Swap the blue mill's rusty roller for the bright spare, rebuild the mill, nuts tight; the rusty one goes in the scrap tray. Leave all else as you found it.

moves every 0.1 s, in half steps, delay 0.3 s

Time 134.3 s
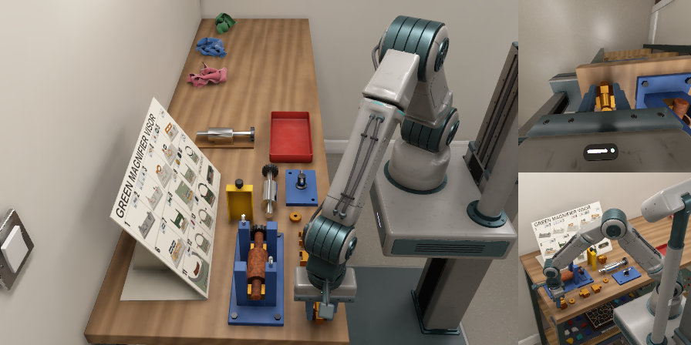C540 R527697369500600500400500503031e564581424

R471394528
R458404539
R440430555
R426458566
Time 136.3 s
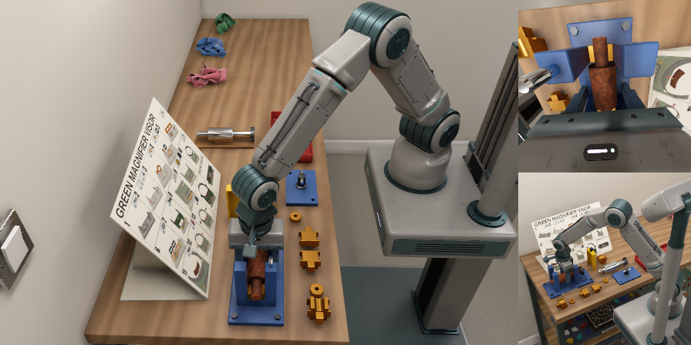C540 R496695397500600500400500503063e551580438

R500500500500500500490
R500500500500500500490
R500500500500500500490
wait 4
R500482500
R500460500
R500428500
R501404502
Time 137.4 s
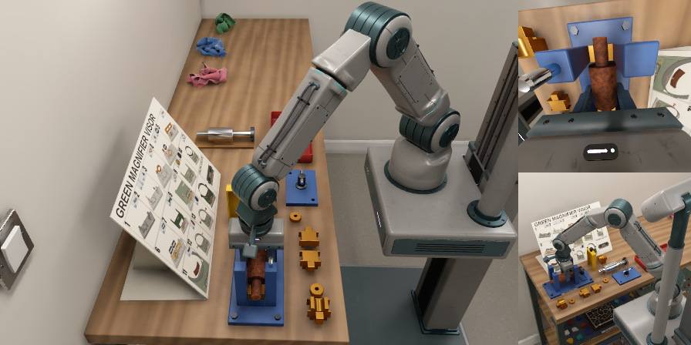C540 R496695397500600500400500503044e551580438

R501382502
R500374500
R500382500
R503404508
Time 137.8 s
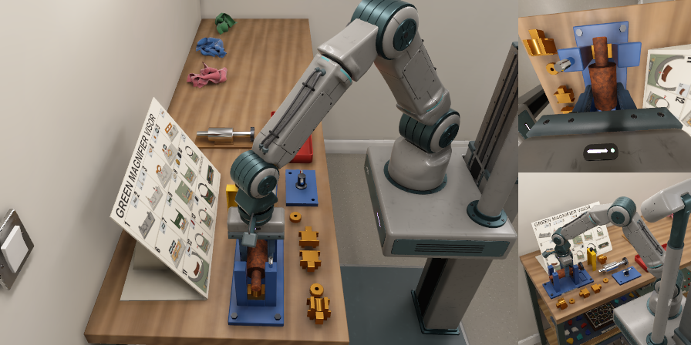C540 R496684397500600500400501503044e555576441

R506430543
R516452585
R523476614
R525490620
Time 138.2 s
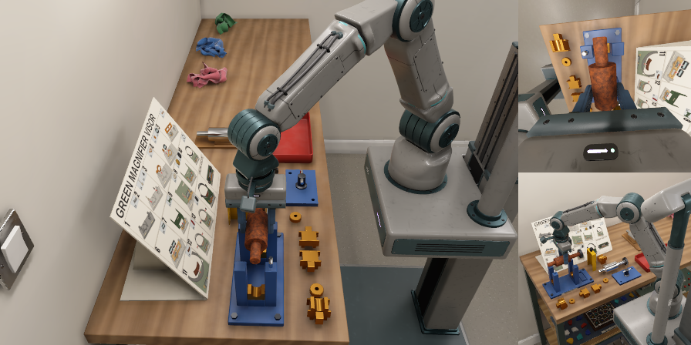C540 R496663397500600500400500503044e562571446

R522504616
R522508616
R524512615
R523512614
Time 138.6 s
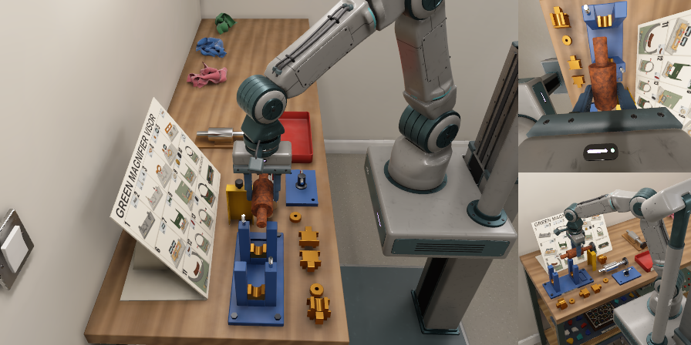C540 R500658416500600499400500503044e571565456

R523516614
R523516614
R523520614
R524520611
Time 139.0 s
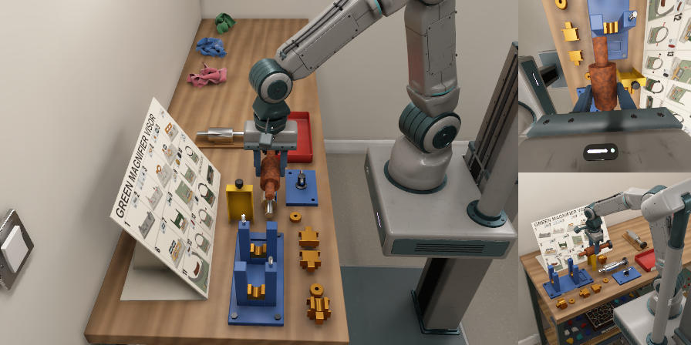C540 R504662439500600499400500503044e578561465

R522522612
R522520612
R522522612
R524522611
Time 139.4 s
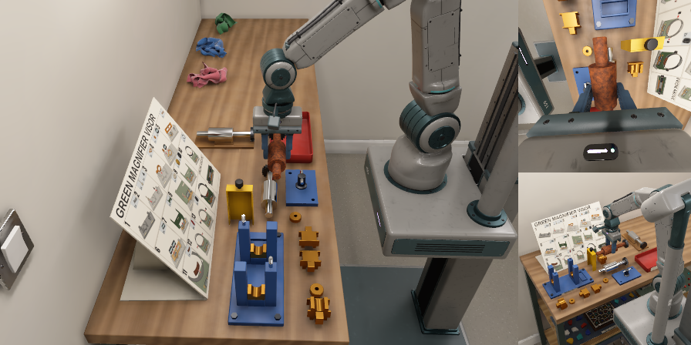C540 R509668462500600499400500503044e582560470

R522524612
R522524612
R522526612
R521526610
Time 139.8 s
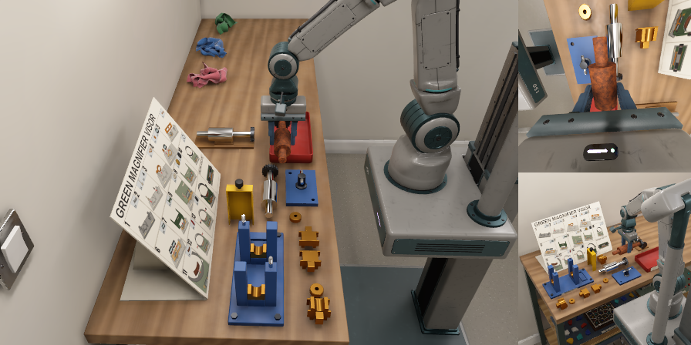C540 R513674484500600499400500503044e581560474

R521526610e460514526
R523524609e460518530
R521522599
R516518585
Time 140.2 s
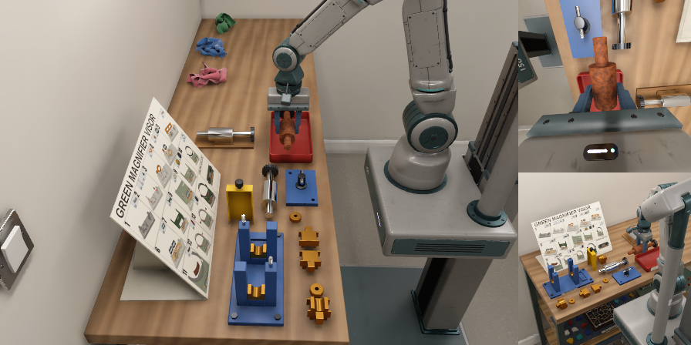C540 R517680506500600499400500503044e576561479

R512510559
R507502536
R503496515
hold
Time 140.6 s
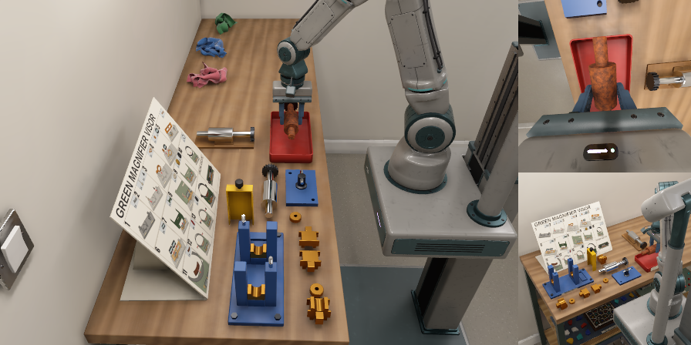C540 R521686526500600499400500503044e568565486

hold
hold
hold
hold
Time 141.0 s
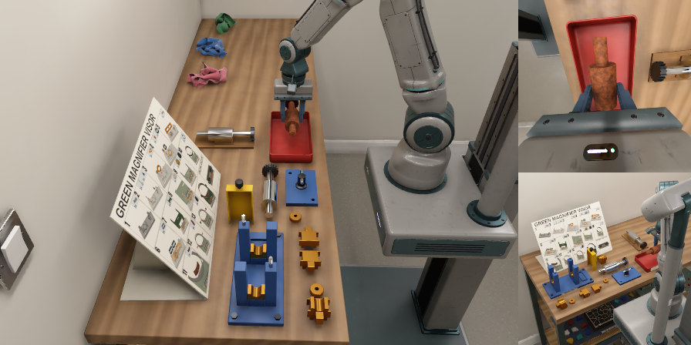C540 R522688531500600499400500503044e566566489

R502490499
hold
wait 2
R501514497
R499536498
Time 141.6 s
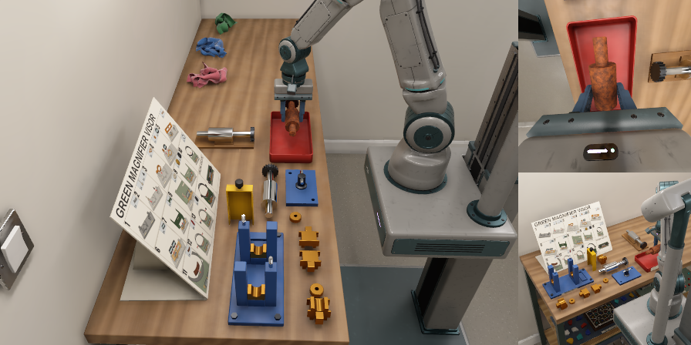C540 R522688531500600499400500503044e567566488

R498558497
R497560499
R500546496
R500526500
R500506500
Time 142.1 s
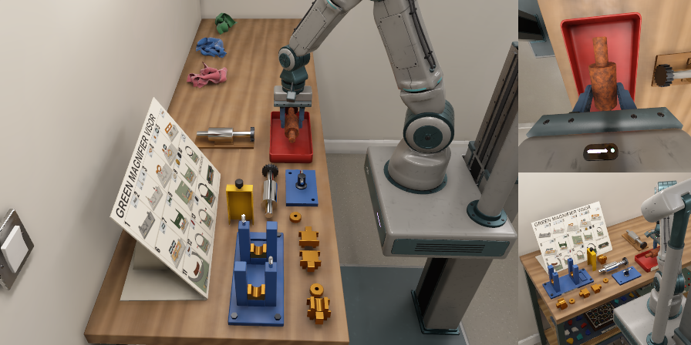C540 R522695531500600499400500503044e562568491

hold
hold
R502502499500500500519
hold
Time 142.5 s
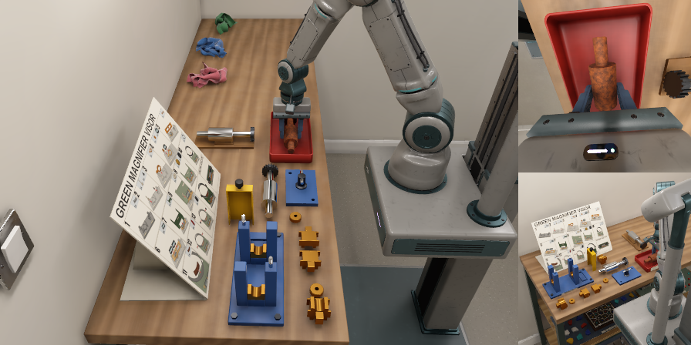C540 R521703530500600499400500503044e556572494

hold
R500500500
R500488500
R500468500
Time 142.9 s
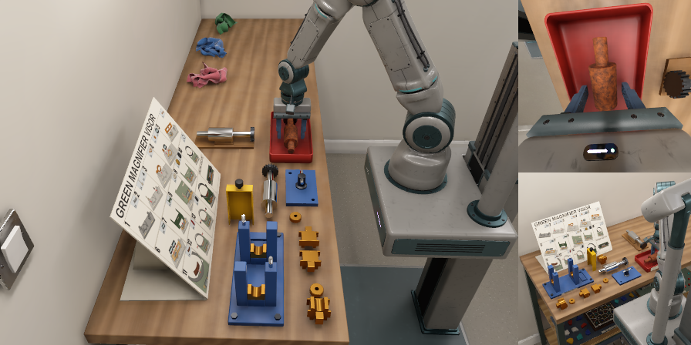C540 R521703530500600499400500503063e556572494

R500446500
R502432499
R480434499500518500507
R441448500500552500500
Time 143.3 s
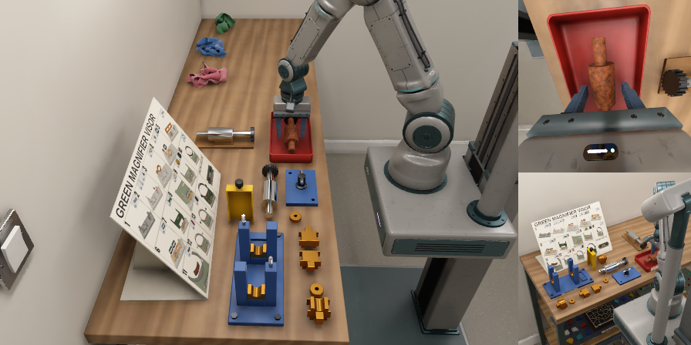C540 R521701530500600499400500503063e558571493

R407468500500580500500e451520472
R393484500499594498500
R395494499499600498500
R396502500500602500500
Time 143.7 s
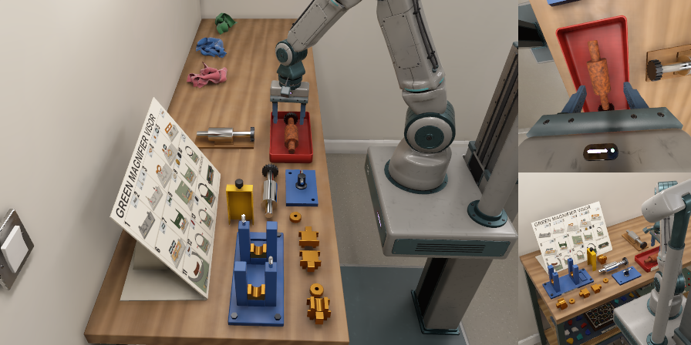C540 R519689530500600500401500511070e563567488

R393508500500602500500
R393510500500600500500
R400510500500592500500
R412510500500576500500e435560480
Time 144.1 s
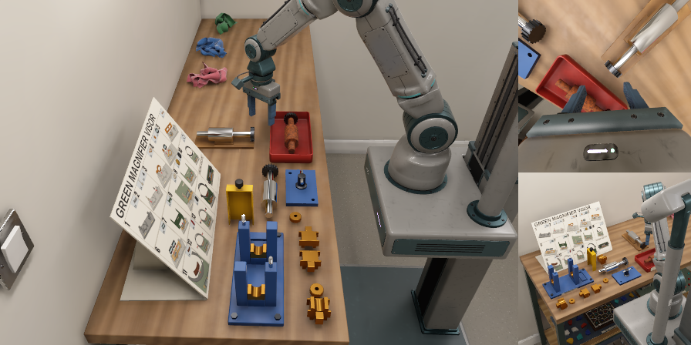C540 R496686530500600499434501575070e548575484

R431508499501552502500
R452506500501526502500
R477502501
R491500501500502500500
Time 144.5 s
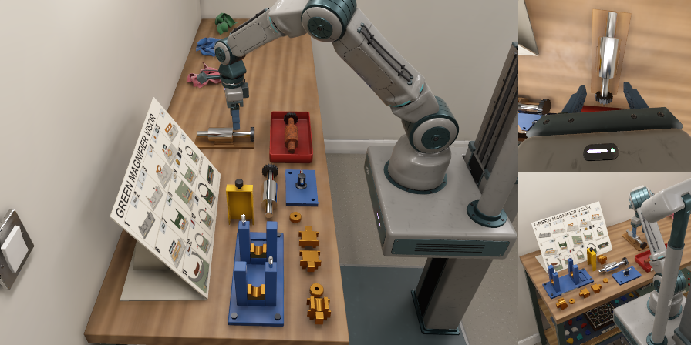C540 R476688530501600499491501600070e534587480

hold
R500500500
hold
hold
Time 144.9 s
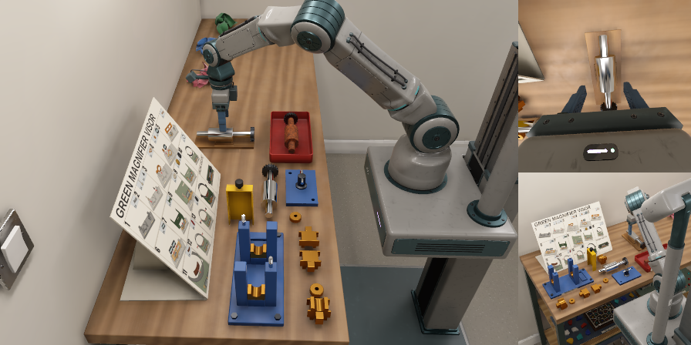C540 R469689530500600500503500600070e529592479

hold
R496516505
R494534509
R493548507
R497550502
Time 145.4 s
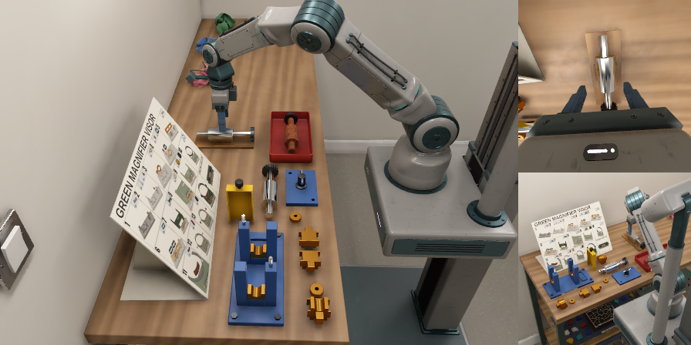C540 R469689530500600500503500600070e529592479

R499544498
R500538500
R501522502
hold
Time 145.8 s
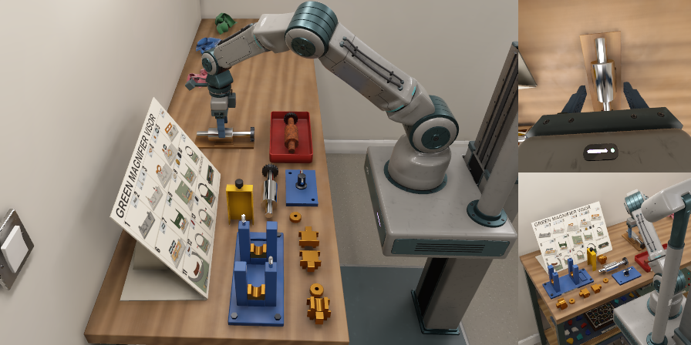C540 R468697531501600500503500600070e526596481

hold
R499498498500500500460
R499498498500500500460
R500500500500500500460
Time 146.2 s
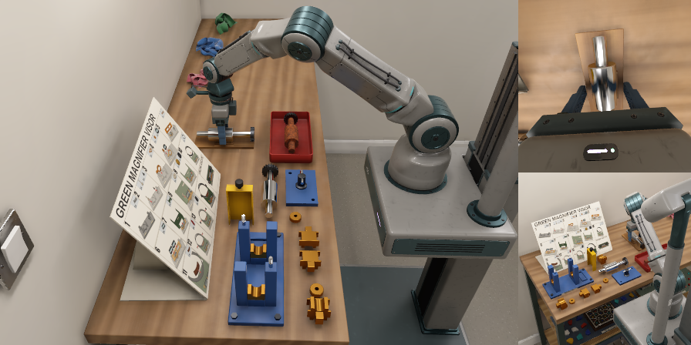C540 R468703531501600500503500600070e525598482

R500500500500500500460
R500500500500500500490
R500500500500500500490
R500500500500500500490
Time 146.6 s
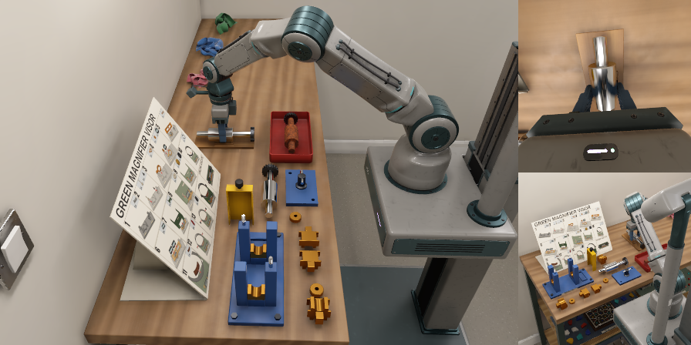C540 R468702531501600500503500600044e525598481

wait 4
R500482500
R501462497
R505430478501496502500
R512410452501490502500e542446461
R517402423498482501500e550438449
R520416409500472500500
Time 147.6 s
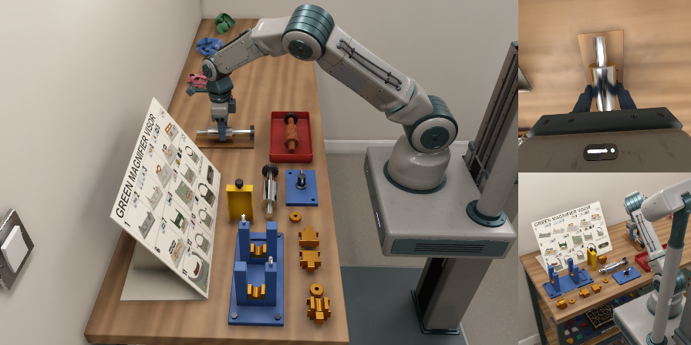C540 R468699531501600500503500600044e525597481

R520430402500466500500
R522440398500462500500
R523446395500460500500
R525450394500458500500
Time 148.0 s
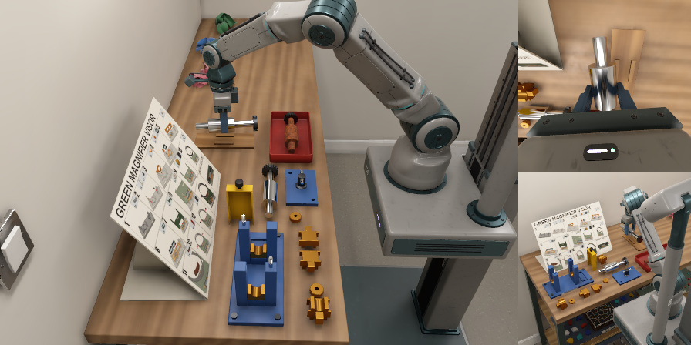C540 R471683516500600500488500599044e535586472

R523454392500460500500
R523456392499460498500
R523458392499460498500
R525460391500460500500
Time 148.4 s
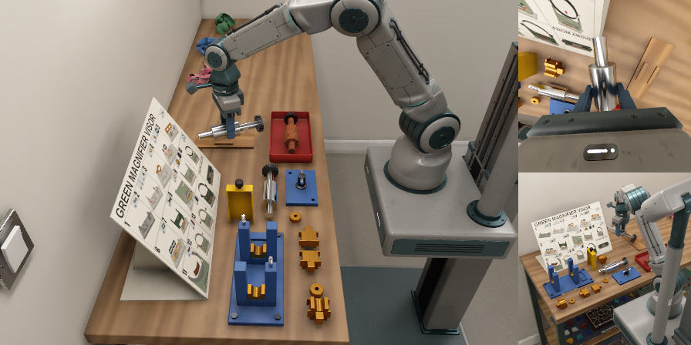C540 R475675498500600500465500594044e547576465

R522462391498460501500e545480474
R524464389500460500500e539484475
R522466391500460500500e534488478
R523468392500460500500
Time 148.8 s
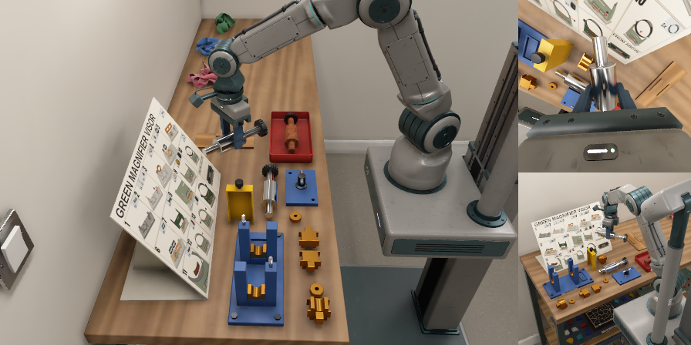C540 R480668476500600500440500580044e557570460

R525470391500460500500
R524472389500460500500
R523474388500460500500
R524476389498460501500
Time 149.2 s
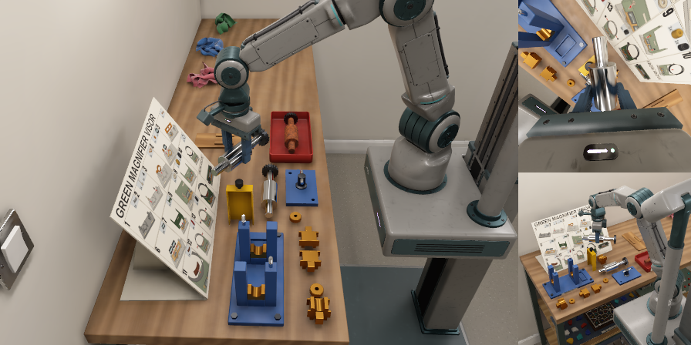C540 R485663452500600500418500558044e564567455

R526480388498460501500
R526482388500460500500
R525488387500462500500
R523496388500468500500
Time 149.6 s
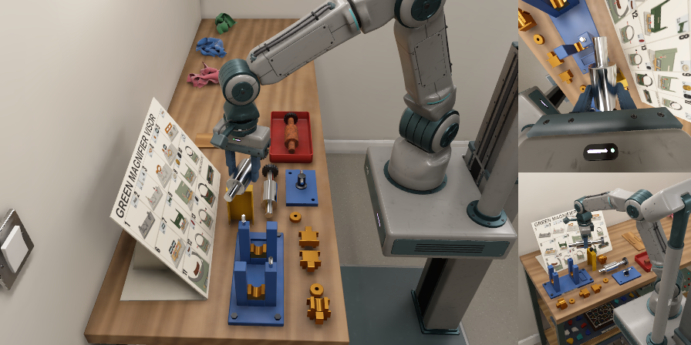C540 R489660432500600500407500536044e568567452

R524510397500476500500e494518454
R521522410500486500500
R512538445500494500500
R506546480
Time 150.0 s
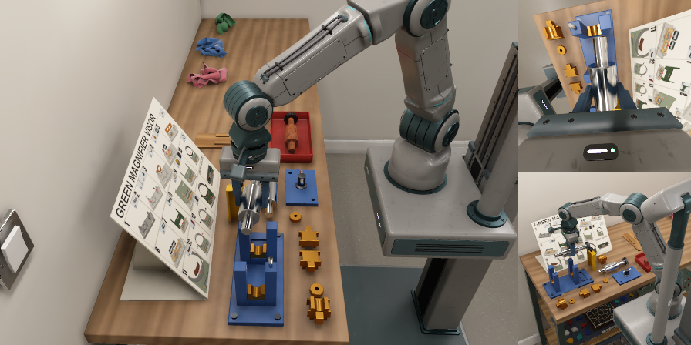C540 R494659407500600500400500509044e568568446

R499540503500500500500
R502526506
R499506503
R501496502
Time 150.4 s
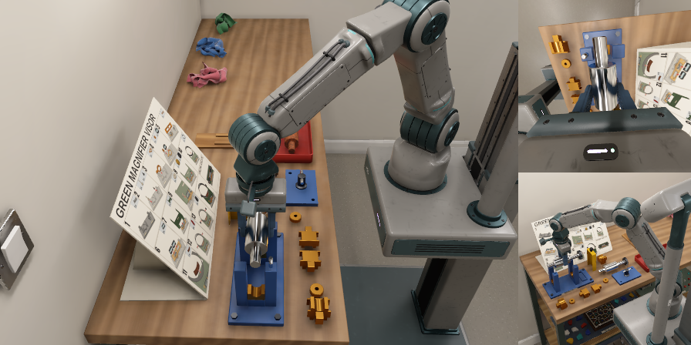C540 R496668397500600500400500504044e566572438

hold
hold
hold
hold
R502492503
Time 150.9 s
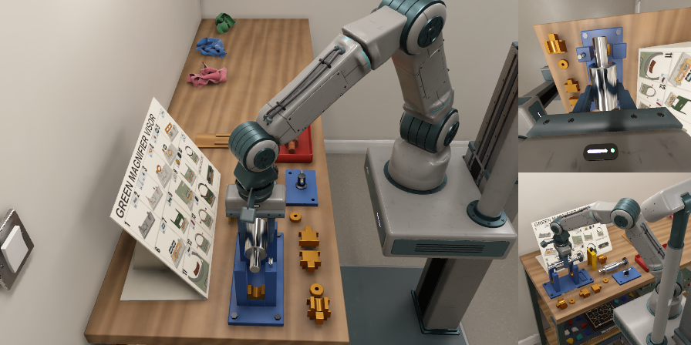C540 R496671397500600500400500504044e564573437

hold
R502490503
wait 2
R501492502
hold
R501502502
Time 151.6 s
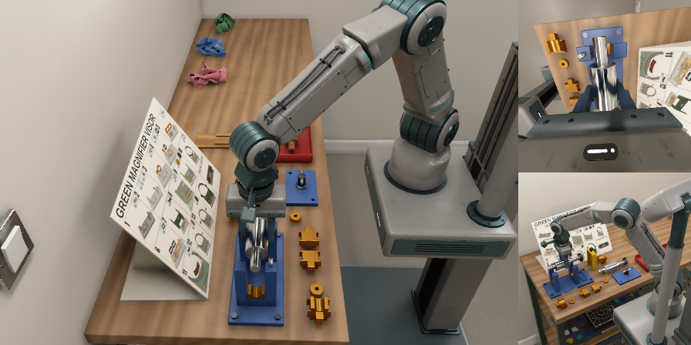C540 R496671397500600500400500504044e565573437

R501518502
R501542502
R501562502
R501568502
R501566502
R501548502501500502500
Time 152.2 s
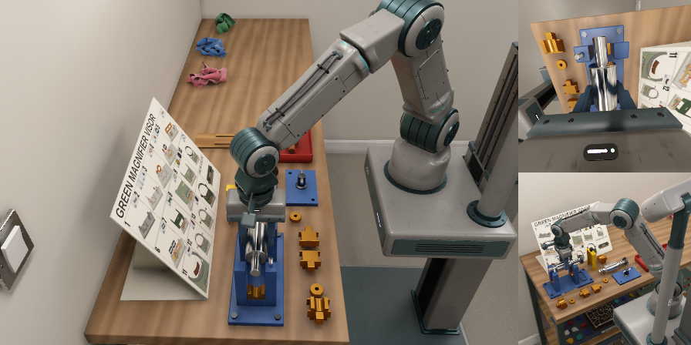C540 R496676397500600500400500504044e563574436

R501532502
R503514501
R501500502
hold
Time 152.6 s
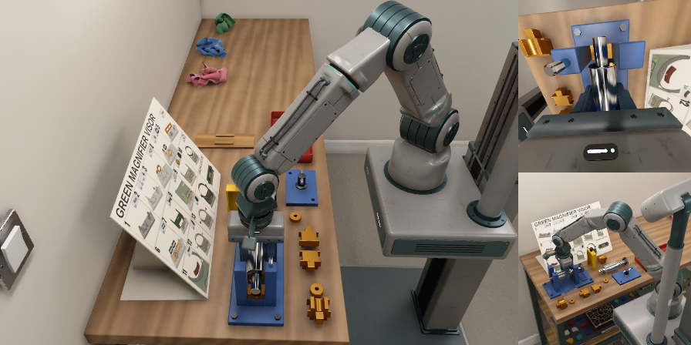C540 R496691397500600500400500504044e558579433

hold
hold
hold
R501492502
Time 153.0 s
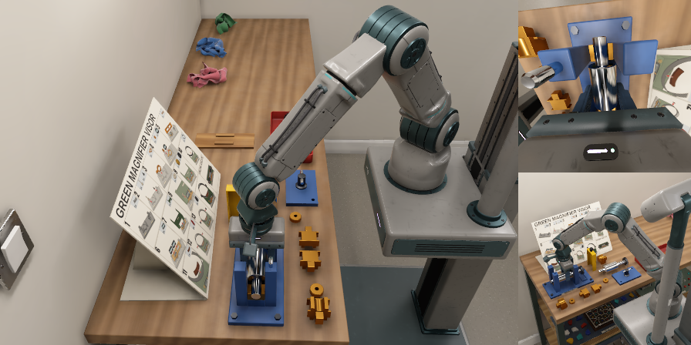C540 R496694397500600500400500504044e557580432

R501494502
R501496502
R500496500
hold
R501492502
R501492502
